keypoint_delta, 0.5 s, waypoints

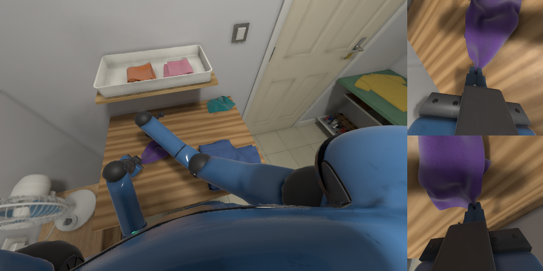R -272 674 438, -6 97 25, -94 -14 32, 5. L -337 661 265, -13 86 49, 74 41 -53, 4. Base. Camera 1505, 0 84 55, 100 0 0

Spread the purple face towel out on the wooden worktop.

R549456472481492528495486533 L506456509491492513503492511 B500500500
